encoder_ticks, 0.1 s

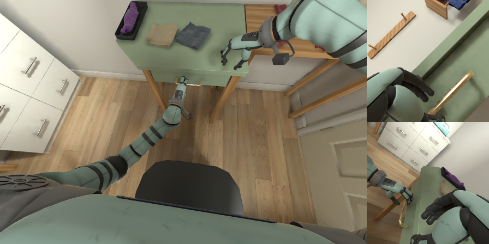R joints 79 62 -51 106 109 -70 12, 549 -96 870, 2 5 -100, 40 92 6, 28, tips 13 19 104, 17 59 105, 4 60 106. L joints 23 12 -33 93 -68 -38 100, 585 67 684, 81 -10 -58, -58 7 -82, 32, tips 13 -17 104, 18 -61 105, 3 -62 105. Torso joints 127. Base. Camera 208 9 1202, 33 8 -94, 13 -99 -4
2946,2748,1471,3259,3289,1256,2180,28,13,19,104,17,59,105,4,60,106,2309,2190,1676,3111,1269,1617,3185,32,13,-17,104,18,-61,105,3,-62,105,127,0,0,2048

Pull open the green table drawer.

2946,2749,1471,3260,3290,1256,2180,28,13,19,104,18,59,105,4,59,105,2327,2193,1669,3078,1241,1611,3236,32,13,-17,104,18,-61,105,3,-62,105,127,0,0,2048
